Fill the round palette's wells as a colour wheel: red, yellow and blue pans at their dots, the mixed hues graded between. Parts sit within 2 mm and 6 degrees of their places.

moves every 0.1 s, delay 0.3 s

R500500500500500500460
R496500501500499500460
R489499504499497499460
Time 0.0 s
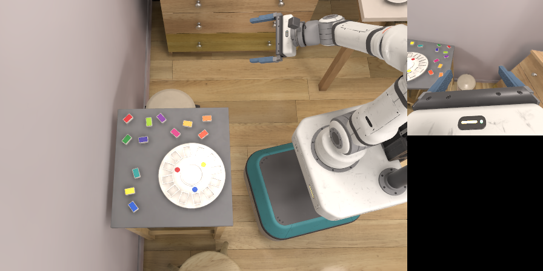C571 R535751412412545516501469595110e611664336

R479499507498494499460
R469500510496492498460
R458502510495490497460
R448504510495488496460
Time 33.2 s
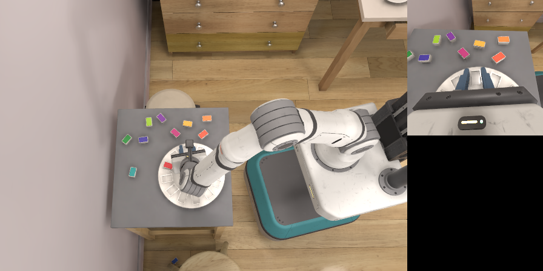C571 R483815348486571569598502518036e539695322

hold
R500494500500497500505
R499488500500494500500
R496480500500490500500
R490477501500488500500
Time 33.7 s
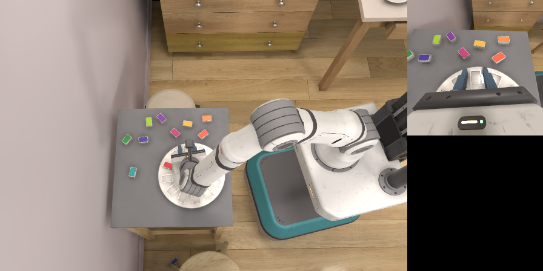C571 R483814348485571568598502519035e540694322

R479479504500486500500
R469484506500485500500
R457492507500484500500
R449497508500484500500
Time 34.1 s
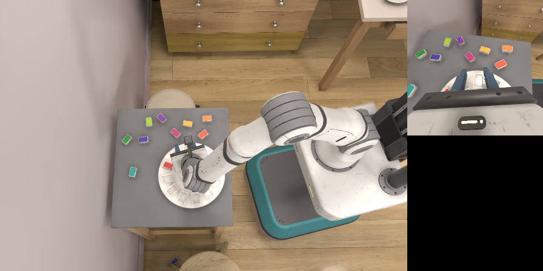C571 R479806348475571565594502535040e545689324

R444501509500484500500
R444501509500485501500
R445501509500484501500
R446501508500484501500
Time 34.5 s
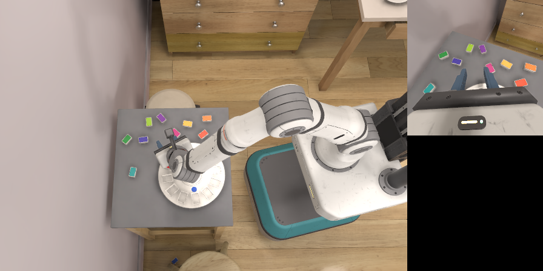C571 R460804352461571559584501554040e541691329

R450503508500485500500
R457507506500486500500
R469512505500489501500
R479515503500492501500
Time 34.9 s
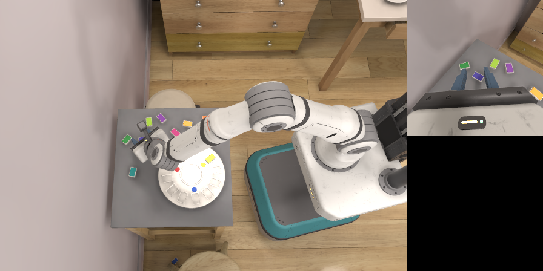C571 R439804355450571550571501570040e534698333

R489513501
R496509500
R500504499
R501502500
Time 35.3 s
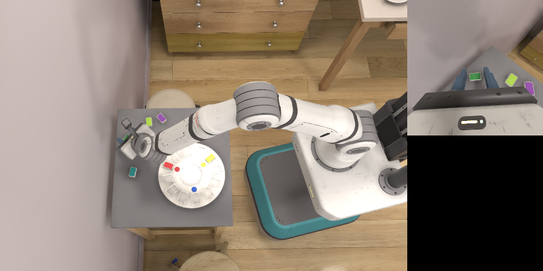C571 R430809357444571544562501578040e529704336

R500501500
hold
hold
hold
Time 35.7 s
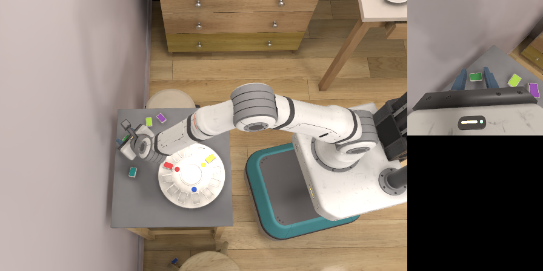C571 R430811357444570544562501578040e528705336

R500504500500499500500
R501508500
R501511500
R500509500
R500507500
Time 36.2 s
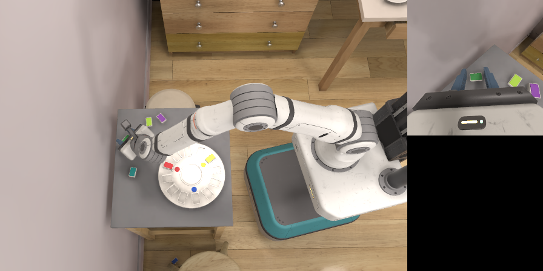C571 R430812357444570543562501579040e528705336

R500505500
hold
hold
hold
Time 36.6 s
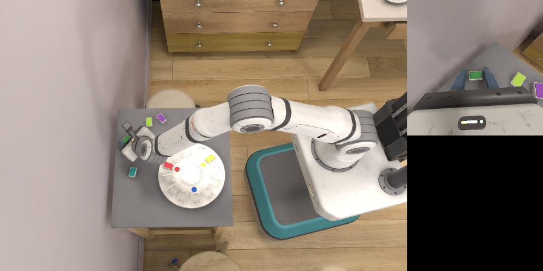C571 R430816357444570543562501579040e526707336

R500500500500500500487
hold
hold
hold
hold
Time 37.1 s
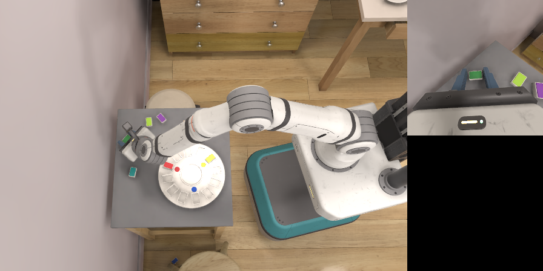C571 R430816357444570543562501579032e526707336

hold
R500494500500497500500
R501487500500494499500
R502480499500491498500
R505478497500488497500
R510479494501485496500
